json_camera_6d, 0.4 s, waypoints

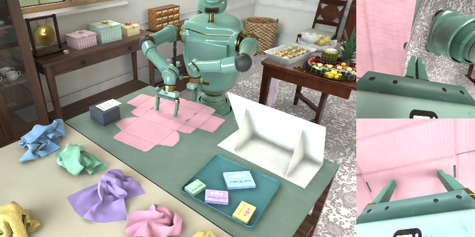R -65 -41 1670, -12 93 35, -85 -27 44, 110. L 98 -116 1811, 2 83 56, 54 -48 69, 4. Base. Camera 1625, 1 -86 -52
{"right": {"position": [-0.065, -0.041, 1.670], "rotation": [-0.506, 0.243, -0.828, -0.854, -0.274, 0.441], "gripper": 0.110}, "left": {"position": [0.098, -0.116, 1.811], "rotation": [-0.840, -0.291, 0.457, 0.542, -0.476, 0.693], "gripper": 0.004}, "base": [0.000, 0.000, 0.000]}

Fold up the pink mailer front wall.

{"right": {"position": [-0.065, -0.033, 1.676], "rotation": [-0.503, 0.248, -0.828, -0.856, -0.274, 0.438], "gripper": 0.110}, "left": {"position": [0.098, -0.113, 1.812], "rotation": [-0.841, -0.291, 0.456, 0.541, -0.476, 0.693], "gripper": 0.007}, "base": [0.000, 0.000, 0.000]}
